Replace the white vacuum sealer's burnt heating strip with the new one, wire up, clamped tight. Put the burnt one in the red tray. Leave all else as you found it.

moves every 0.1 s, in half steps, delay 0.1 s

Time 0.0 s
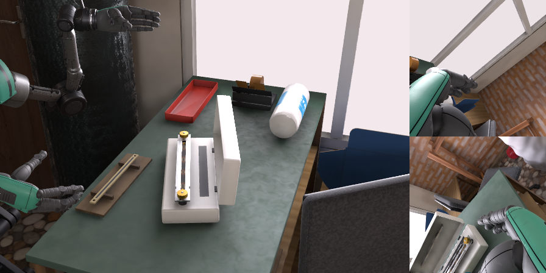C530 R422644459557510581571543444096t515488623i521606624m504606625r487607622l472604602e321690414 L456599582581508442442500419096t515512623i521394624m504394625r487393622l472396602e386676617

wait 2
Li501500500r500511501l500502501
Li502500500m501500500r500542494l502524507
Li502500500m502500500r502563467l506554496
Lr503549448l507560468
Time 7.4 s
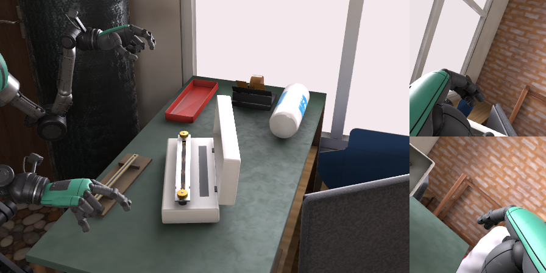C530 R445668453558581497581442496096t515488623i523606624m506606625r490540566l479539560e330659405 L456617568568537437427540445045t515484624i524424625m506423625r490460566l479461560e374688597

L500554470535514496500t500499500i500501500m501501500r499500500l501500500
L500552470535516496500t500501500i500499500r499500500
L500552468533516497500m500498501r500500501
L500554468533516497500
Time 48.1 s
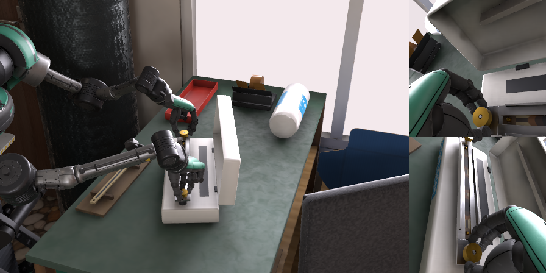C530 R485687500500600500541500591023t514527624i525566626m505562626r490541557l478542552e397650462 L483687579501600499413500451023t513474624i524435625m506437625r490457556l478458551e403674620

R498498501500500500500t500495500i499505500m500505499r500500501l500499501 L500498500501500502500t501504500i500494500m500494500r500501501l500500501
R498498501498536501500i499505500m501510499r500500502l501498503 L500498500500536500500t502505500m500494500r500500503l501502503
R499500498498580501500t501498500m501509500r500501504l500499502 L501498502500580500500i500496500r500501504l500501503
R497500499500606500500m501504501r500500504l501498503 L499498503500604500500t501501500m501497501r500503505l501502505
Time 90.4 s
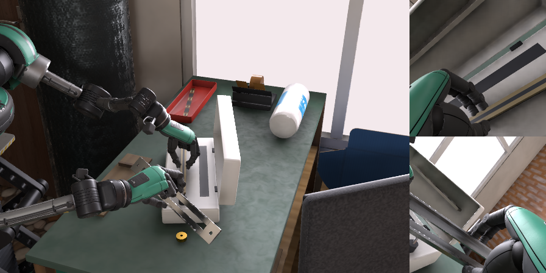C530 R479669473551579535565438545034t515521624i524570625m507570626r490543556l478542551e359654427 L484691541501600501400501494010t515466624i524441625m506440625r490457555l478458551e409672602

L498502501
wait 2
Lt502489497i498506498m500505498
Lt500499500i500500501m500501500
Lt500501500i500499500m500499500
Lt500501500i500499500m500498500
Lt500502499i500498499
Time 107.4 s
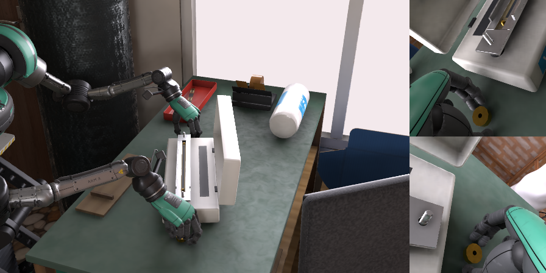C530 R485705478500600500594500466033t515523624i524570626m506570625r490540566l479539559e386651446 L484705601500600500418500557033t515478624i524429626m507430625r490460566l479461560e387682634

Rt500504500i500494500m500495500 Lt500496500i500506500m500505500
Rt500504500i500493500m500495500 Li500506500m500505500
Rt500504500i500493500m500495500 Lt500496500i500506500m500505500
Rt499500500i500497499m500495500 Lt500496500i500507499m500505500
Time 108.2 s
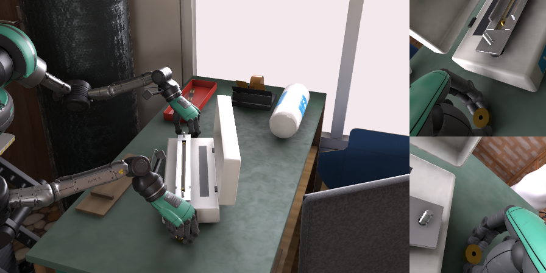C530 R485705478500600500594500466021t515526625i524562626m506561626r490540566l479539559e386651446 L484705601500600500418500557021t515474624i524438625m506438625r490460565l479461559e387682634

Rl501501497 Lt502483495m500507497r500500497
Rt502520494i498489496m499493497r500500497l501501498 Li498509497m500508497r500500497l501499497
R500500500t503519495r500500497l500500498 L500500500
Rl500500498 Lr500500497l500500498
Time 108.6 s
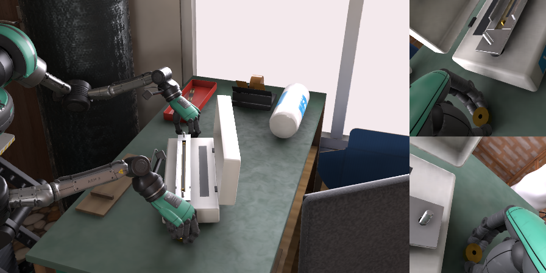C530 R485705478500600500594500466019t514528624i524562626m506561624r490540562l479540556e386651446 L484705601500600500418500557019t515472624i524438625m506438625r490460561l479461555e387682634

Rr500500497l500500498 Lr500500497l500500498
R500496500 L500496500
R500478500i498488497r499501497l500501498 L500476500
R500456500 L500452500r500499498l500499499
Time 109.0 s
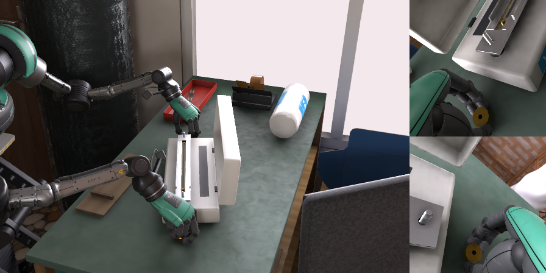C530 R485704478500600500594500466019t514528624i525562626m506560625r490541558l479540553e386651445 L484704601500600500418500557019t515472624i524438625m506438625r490460558l479460553e388682634

R500430500 L500422500
R499412503r500501499l500501499 L499404498
R500402511 L499398483500508500500t501484495r499499499l500499499
R500406526e516460508 L499408461500516500500
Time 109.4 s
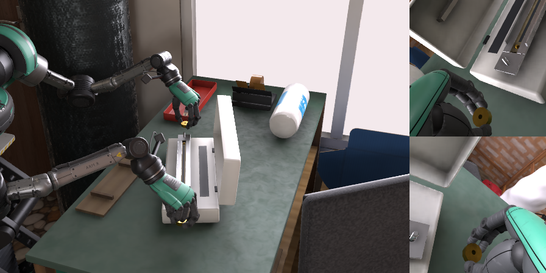C530 R485690479500600500594500466018t514528624i525562627m506560625r490542557l478542552e387647445 L484689601500600500418500557019t515472624i524438625m506438625r490459557l479459552e391678635

R500430554i497487496m500494498r500501499l500500499e526466522 L499438440500528500500e543476467
R500458578 L498468425498536501500r500498499
R499486587 L496494422499538503500
R501500577 L498502427500534500500
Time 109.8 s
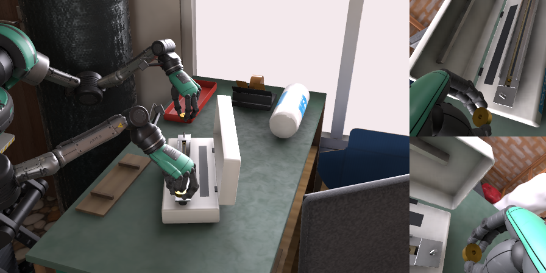C530 R485678491500600500594500466019t514528624i524562627m506561625r490542556l478542551e391641448 L483678588500600500431500573019t515472624i524438625m506438625r490457556l478459551e400673630

R499516550 L498518447500524500500
R499526524 L499526470500514500500
R499520507 L498522490
L499508498497502499500
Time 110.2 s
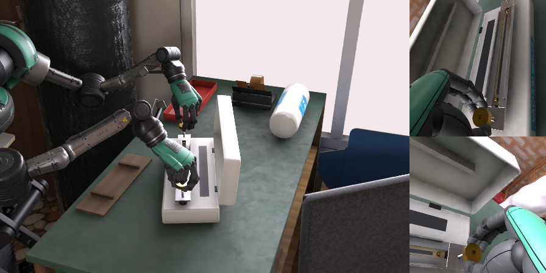C530 R485681500500600500594500466019t514528624i524562627m506561625r490543556l478542551e395643455 L483682579499600501443499582019t515472624i524438625m506438625r490457556l478459551e403673625

R498500501
hold
hold
hold
R502504499 L499502498
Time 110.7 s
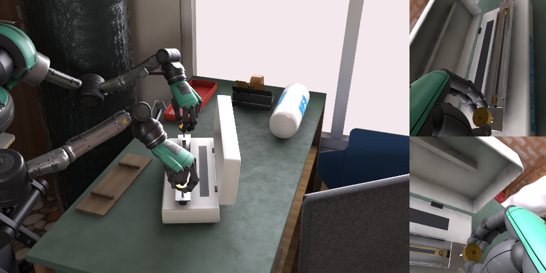C530 R485682500500600500594500466019t514528624i524562627m506561625r490543556l478542551e395643455 L483682579500600500444500583019t515472624i524438625m506438625r490457556l478459551e402673625

R504508498 L501504497
R502508499 L501506497
R499506498 L502504499
R499504498
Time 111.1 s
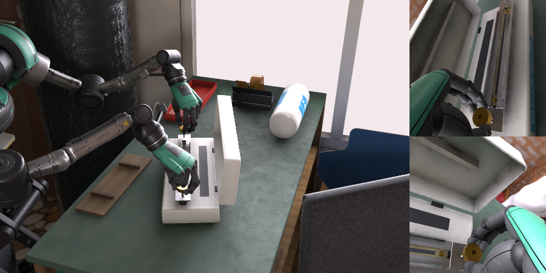C530 R485683500500600500594500466019t514528624i524562627m506561625r490543556l478542551e395644455 L484683579500600500444500583019t515472624i524438625m506438625r490457556l478459551e402674624

R502502499 L502502499
R501502502 L500502500
R499502503 L499502503
R496502502 L496500502
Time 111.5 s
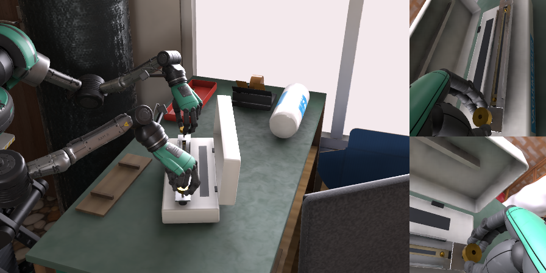C530 R485684500500600500594500466019t514528624i524562627m506561625r490543556l478542551e395644455 L484684579500600500444500583019t515472624i524438625m506438625r490457556l478459551e402674624

R496500500 L496500500
R497500497
R498500496 L499502498
R501500497
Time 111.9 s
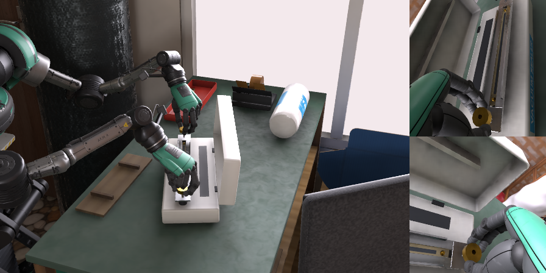C530 R485684500500600500594500466018t515529624i525563627m506561625r490543556l478542551e395644455 L483684579500600499444500583019t515472624i524438625m506438625r490457556l478459551e402674624

R502502499 L502502499
R500502500 L501502502
R498502501 L498502501
R498502501t504519494i497486495
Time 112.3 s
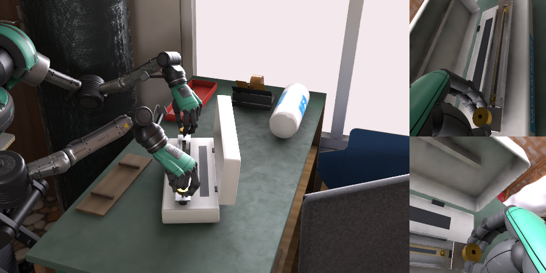C530 R485685500500600500594500466018t515528624i524562627m506561625r490543556l478542551e395645455 L484685579500600500444500583019t515472624i524438625m506438625r490457556l478459551e402674624

hold
hold
hold
R500502500t502519494m500495498 L500504500
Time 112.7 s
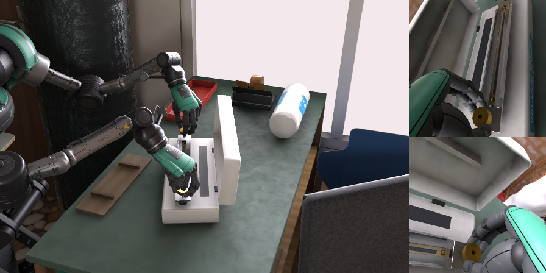C530 R485685500500600500594500466019t516528625i524563627m506560625r490543556l478542551e395645455 L483685579500600500444500583019t515472624i524438625m506438625r490457556l478459551e402674624

R500506500 L500508500
R498508501 L498510501
R498506501 L498506501
R500504500 L500504500
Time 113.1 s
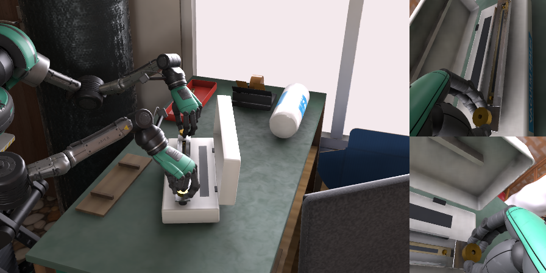C530 R485687500500600500594500466018t516528625i524563627m506560625r490543556l478542551e395645455 L483686579500600499444500583019t515472624i524438625m506438625r490457556l478459551e401675624

R500502500500506500500 L500502500502506499500
R497500499498534501500 L498500501502534499500
R497500499498566501500e526492548 L498498501500566500500
R498500501498586501500 L501498502498586501500
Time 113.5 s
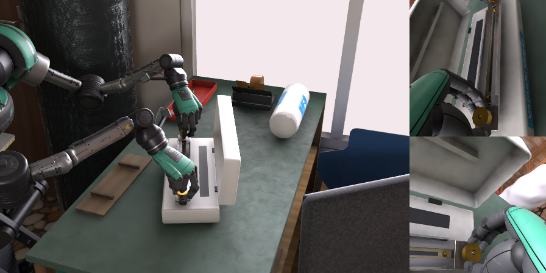C530 R485687500500600500588500452019t515528624i524562626m506560625r490543556l478542551e396646457 L483687579500600501457500590019t515472624i524438625m506438625r490457556l478459551e402674624

R498500501498590501500 L501498502498590501500
R496498500498588501500 L499496503500590500500
R496498500500582500500 L499496503500584500500
R496500500500554500500 L499496503500554500500
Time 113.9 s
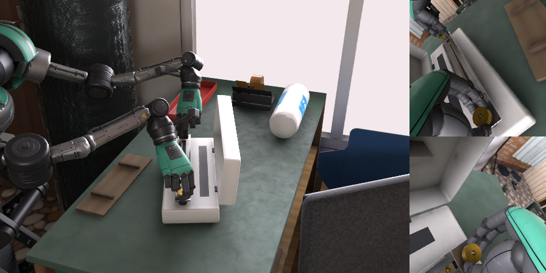C530 R485687500500600500537500407019t515528625i524562626m506560625r490543556l478542551e403644477 L484687579500600500525500597019t516472623i524437625m506438625r490457556l478459551e415658615

R498500501498522501500
Rt502519495m500496499 Lt500485496i498511497
hold
Rt501515496i498490497m500497499 L499496503500500500500t500489498i499508498m500506498
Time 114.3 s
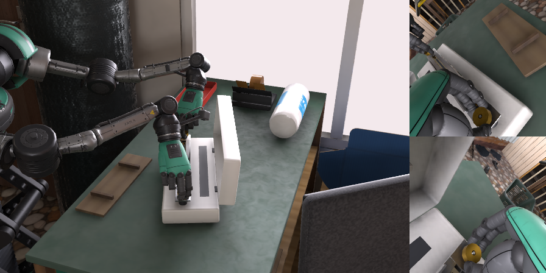C530 R485687500500600500527500404019t515528625i524562626m506560625r490543556l478542551e404643481 L484687579500600500534500594019t515472624i524437626m506437625r490457556l478459551e416655613

R498500501500502500500t500505499i499497499m500499499 L502496504500502500500t500496499i500503499m500502499
Rt500499500i500501500m500501500 L502496504502504499500t501500500i500499500m500499500
R498500501500504500500t500499500i500501500m500501500 L502496504502504499500t500501500i499499500
R498498501502504499500t500498500i500501500m500502500 L501496502502504499500t500502500i499499500m500499500
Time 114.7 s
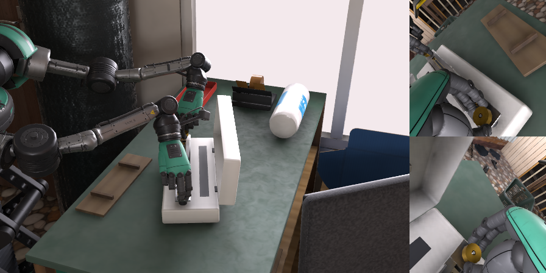C530 R484687500500600500526500403022t515526625i524564626m506561625r490543556l478542551e404643482 L484687579500600500536500593022t515472624i524435626m506435626r490457556l478459551e417654613

R501498502502506499500t500498500i500502500m500503500 L500498500500504500500t500503499i500499499m500499499
R501498502500498500500t500495500i500507500m500507500r500499502l500499501 L498498501500496500500t500506500i500494499m500494499r500501501l500501501
R501498502500458500500t500495500i500509499m500509500r500497503e492502449 L498500501500458500500t500504500i500493499m500493499r500501502l500501504
R500498500500416500500t500498500i500506499r500498506l501498505 L499500503502416499500i499495500m500495500r500502506l500501503
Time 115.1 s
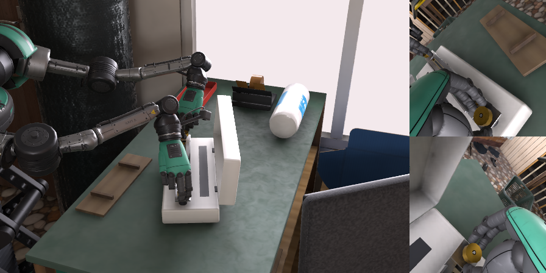C530 R485687500500600500534500406033t515522625i524570626m506568625r490541558l478541551e404643479 L484687579500600500528500596033t515477624i524429625m506429625r490458557l478459553e415656615

R498498496500390500500l501499504 L497498503500390500500r500501504l501501506
R499498498502382499500r500500503e456506388 L496496500500382500500i500501500r500503504l501501504
R500498500503380501500i500499500r500500502l501499503 L497498499500382500500t500501501r500502504l501501504e438570534
R500498500503380501500r500500502 L499498498500382500500l500500502
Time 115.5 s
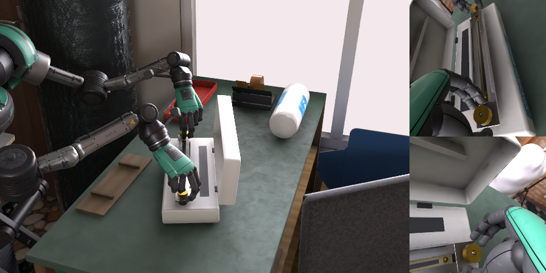C530 R485687500500600500586500449036t515521625i524573625m506572625r490540562l478540555e398645462 L484686580499600501459499591035t515478624i524428625m506428625r490460562l479461558e406670624

R500500500502382499500r500500502l500499502 L499500498500384500500
R502498499504386498500r500500502l500500502e473496459 L499498498500386500500r500499501
R502496499504390498500r500500502 L497500499500392500500r500499501
R502494499504396498500 L499500498500396500500r500499501
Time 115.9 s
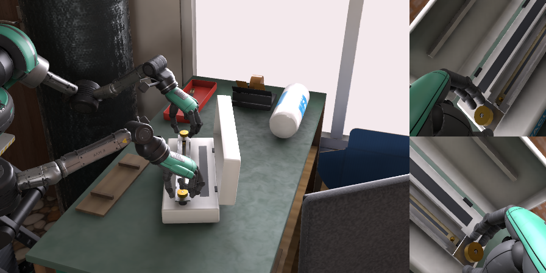C530 R485687500499600499593502536036t515521625i524572625m506572625r490540565l479539559e391645449 L483686579500600500403500525036t515479625i524428625m506428625r490460565l478461559e397680624

R501498502504398498500t500507500i500495500m500495500 L499502498503400501500t500494500i500505500m500505500
R503500503502398499500 L501502497503398501500
R503502501502408499500t500506500i500494500m500495500 L501502497503406501500t500494500i500505500m500505500
R501500502501444497500t500506500i500494500m500495500 L498500496503444501500t500498500i500505500m500505500
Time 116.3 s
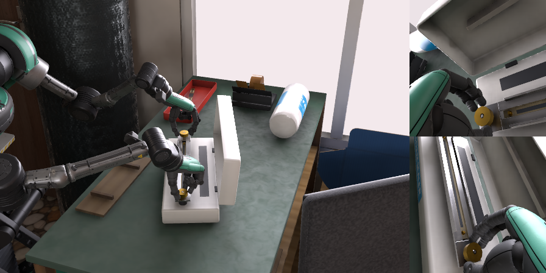C530 R485687500499600499554501584026t515527625i524567626m506567625r490540566l479539559e394646454 L483687579500600499407500463027t515474625i524433625m506432625r490460566l478461559e399681616

R499498503501480497500t500500499i500494500m500495500 Lt500500499i500505500m500505500
R498498501499500498500t500500499i500499500m500495500 L497500499501502502500i500505500m500505500
R498500501500504500500m500495500 Li499500500m501505500
R499500498500506500500t501508499i499496499m500499499 L499500498500506500500i499502499m501500500
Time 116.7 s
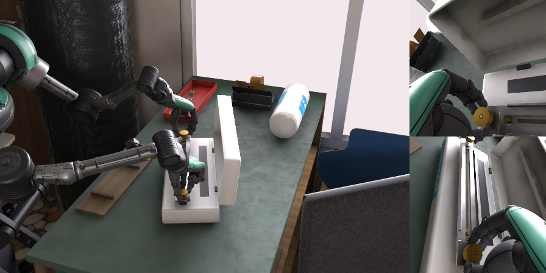C530 R485687501500600500541500591022t515526625i524564626m506562626r490540566l479539559e397645460 L483687579500600500413500450022t515474624i524436626m506437625r490460566l478461559e401680611

R499498498500514500500t502515497i499492498m500497498r500500498l500501498e492496481 L499500498500514500500t501493499i499505499m500502499r500500499l501500499
R499500498498548501500t502513497i499493498r500500497l501500497 L498500501500548500500t501486497i499509498m499505497r500500497l501500497
R497500499498582501500t502514496i499492498m500495498r500500497l501501497 L499500503500582500500t501488498i499508498
R496500502500598500500r500500497l501501497 L499498503500598500500r500500497l501500497
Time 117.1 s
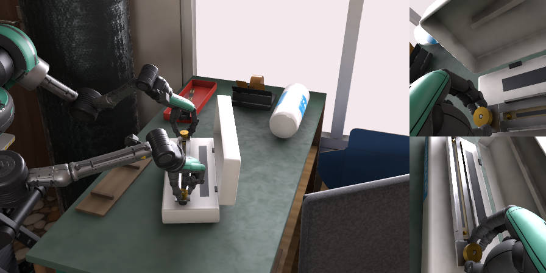C530 R485687500499600499561501580020t514529624i525563626m506562625r490540564l479539557e395645456 L483687579500600500404500471020t515472624i524436626m506438625r490460564l479461557e400681614

R498500501500600500500t503515496i498491497m500494497r500500497 L499498503498600501500t500488497i499509497m500506498r500500497
R498500501500602500500t503516496i497489497m500493497r500500497l500500498 L499498503498602501500t500486496i498510497l500500498
R498500501500606500500t504518495m500492497r500500497l500500498 L499498503498606501500t500486496r500500497l500500498
R498498501498610501500l500500498 L501498502497610499500i498511497m500507497l500500498
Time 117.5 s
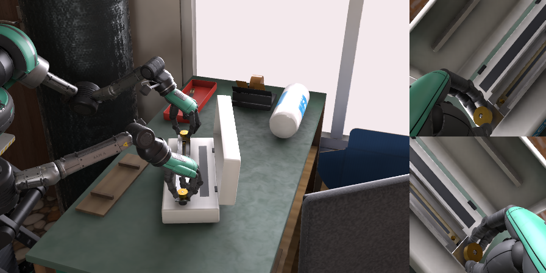C530 R485687500500600501599500512019t513529624i524563626m506562625r490540560l479540554e391644449 L484687579499600501413499549019t516471624i524436626m506438625r490460560l479461554e398678625

R498500501498612501500i498489496r500501498l500501498 L501498502497612499500t499486496r500499497l500499498
R500500500497614499500r500501498 L501498502497614499500
R500500500497616499500 L501498502498614501500
R500498500496616502500 L501498502498614501500r499499499l500499499
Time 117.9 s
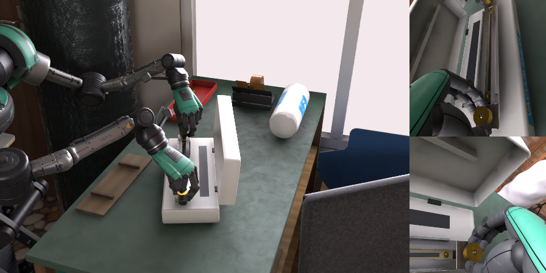C530 R485687500501600501584500446019t514529624i524563626m506562625r490541557l479541552e396644457 L484687579500600501464499593019t516471624i524436626m505438625r491459557l479460552e403672626

R500498500497616503500t505519494r499501499l500501499 L503498501500614500500
R498498501497592503500 L501496502500592500500
R496498502498548501500 L501496502498548501500i498511496r500499499l500499499
Rm499494497r500502499
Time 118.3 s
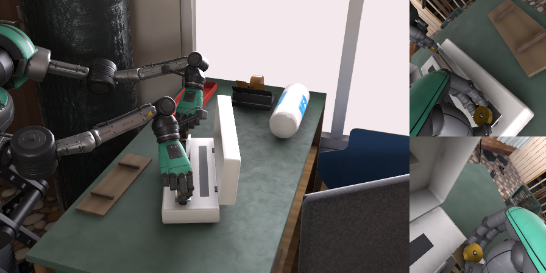C530 R485687500500600500530500405019t514529624i524563625m506561625r490542556l478542551e404643479 L484687579500600500532500595019t516471624i524436626m505438625r490458557l478459552e415656615

L499496503500502500500
hold
R500498500498502501500t502509498i499495499m500497499r500499500 Lt499493499i499506499m500504499
R497498499500504500500t499500500i500499500m501500500 L499496503502502499500t501500500i500500501m500501500
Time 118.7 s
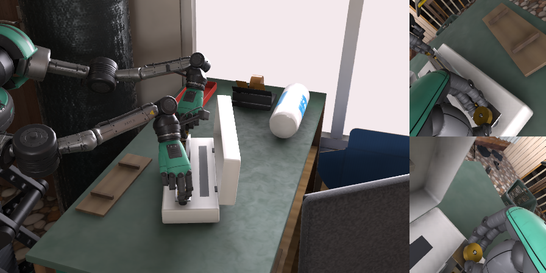C530 R485687500500600500528500404019t515529624i524563626m505561625r490543556l478542551e404643481 L484687579500600500534501594019t516471624i524436626m505438625r490458556l478458551e416654614

R497498499500506500500t500499500i500501500m501501500 L499496503502504499500t500501500i500499500m500499500
Rt500499500i500501500m500502500 L499498503500506500500t500502499i500499499m500499499
R498498501500504500500t500499500i500502500m500502500 L499498503500506500500t500502500i500499499m500498499
R500498500500506500500t500498500i500503500m500503500 Lt500503500i500498500m500498500
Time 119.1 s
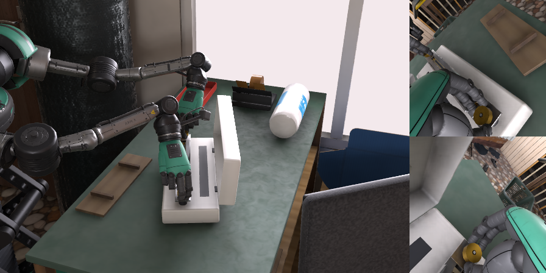C530 R485687500500600500525500403024t514526625i524565626m506564625r490542556l478542551e404643482 L484687579500600500537500593024t516473624i525433626m505435625r490458556l478458551e417653613

R500498500500480500500t501493499i500507499m500508500r500498502l500499503e496496476 L498498501500480500500t500505501i499493500m500493500r500500503l501502502
R500498500500436500500t501495499r500499506 L498498501501436502500t499504500i499494499m501492500r500501504l500501502
R499498498500400500500t500498500i500504500r500499505l501498506 L498498501503400501500i499497499m501495500r500503505l500501504
R497500499501386502500l500499503e461508384 L496498502502386499500m501499500r500501506l500501503e434590555
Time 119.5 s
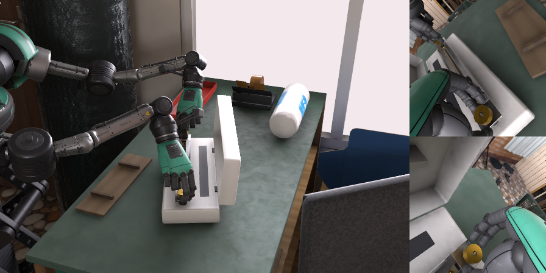C530 R485687500500600500558500419036t515521624i524572625m506571625r490540561l478540554e401643470 L484687579499600501500499600035t515477624i524427625m506427625r490459560l478459553e411663621

R499500498503382501500r500500502l500500503 L496498502499382498500l501502504
R500500500503380501500r500500502l500500502 L498500501498382501500r500499503
R500500500502382499500r500500502e458502429 L499498498500382500500i500501500r500500502l501501503
R503498501502384499500r500500502l500500501 L498498496500384500500
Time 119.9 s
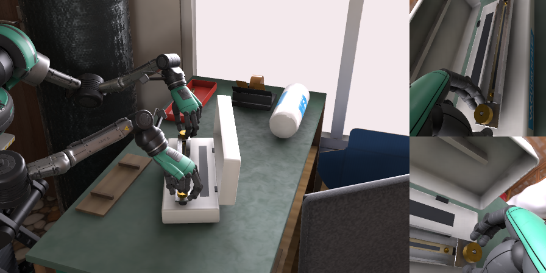C530 R485687500499600499598501478036t515522625i524572626m506572625r490540563l478540558e395644455 L484687580499600500433499575035t515478624i524427625m506428625r490459565l479461557e401674627

R502498499504388498500r500500502l500500501e482494471 L498498496500388500500
R502498499504394498500r500500502 L498500496500396500500l500500501
R502496499504398498500t500503500i500497500m500498500l501499501 L498500496502400499500t500499500i500501500m500502500
R501500502503398501500t500506500i500494500m500495500l501499501 L499502498503400501500t500496500i500504500m500505500
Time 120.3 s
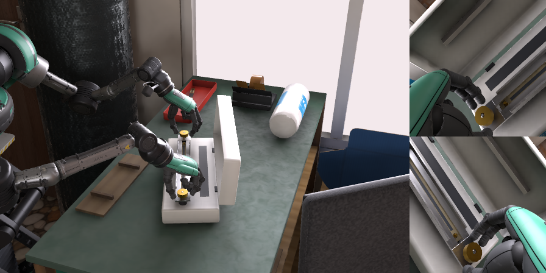C530 R485687500500600499585501552035t515522625i524572626m506572625r490540565l478540559e391644448 L483686579500600499400500507034t515478624i524428625m507428625r490460566l479461559e397679624

R501500502502398499500 L501502497501398502500
R502500504502422499500t500505500i500494500m500495500 L499502498501422502500t500497500i500504500m500505500
R501500502t500505500i500494500m500495500 L498502496t500497500i500504500m500505500
R498500501500494500500t501500500i500494500m500495500 L499500498503494501500t500502500i500504500m500505500
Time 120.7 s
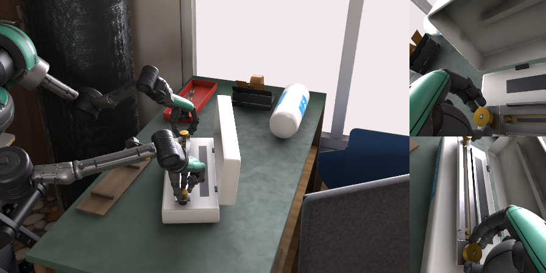C530 R485687500499600500541500591024t515527625i524565626m506566625r490540566l479539560e397644459 L483687579501600499414500449026t515474624i524433625m506434625r490460566l479461559e401680613

R498500501499504498500t500500499i499500499m500495500 L497500499501504502500i500504500m500505500
R500500500499506498500t500504499i499497499m501500500 L498498501501506502500i500504500m500502500
R499500498500506500500t501512498i499494499m500498499r500500499l500500499 L499500498501506502500t500496500i500501500m500502499
R499500498500530500500t502517496i499492498m500496498r500500497l500500497 L499500498500530500500t501489498i499504499m500504498r500500498l500499498
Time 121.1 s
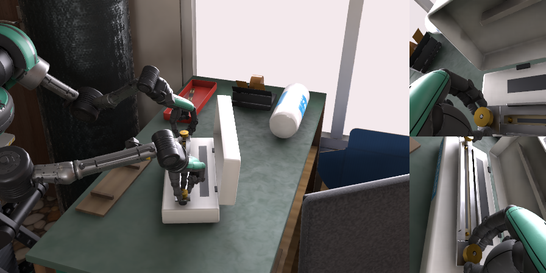C530 R485687501500600500543500590022t515527625i524564626m506563626r490540566l479539560e397644459 L483687579500600500413500451024t515476624i524436626m507438626r490460566l479461559e401680612

R497500499498566501500t502515496l501500497e468500444 L498500501500566500500t501483496i498507498m499507497r500500497l501500497
R496500502500592500500m500495498r500500497 L499498503500594500500r500500497l501499497
R498500501500600500500t503514496i499491497r500500497l501501497 L499498503500600500500t501484496i499509497m500509497r500500497l501499497
R498500501500600500500t504515496i498490497m500493497 L500498504497600499500t500485496i499510497r500500497
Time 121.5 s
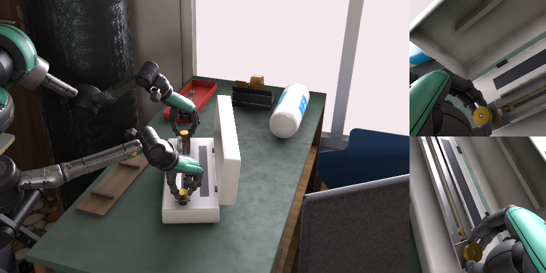C530 R485687500500600500579500561019t513529624i524564626m506563625r490540562l479539556e392644451 L483687579499600501400499497019t516472624i523436626m506439625r490460563l479461556e398680619

R498500501500604500500t504517495i498489497m499492497r500500497l500500498 L499498503497604499500r500500497l500500498
R498500501500608500500t505518495r500500497l500500498 L501498502498608501500r500500497l500500498
R498500501497610499500l500500498 L501498502498610501500
R500500500496612500500r500501498l500501498 L501496502498612501500r500499497l500499498
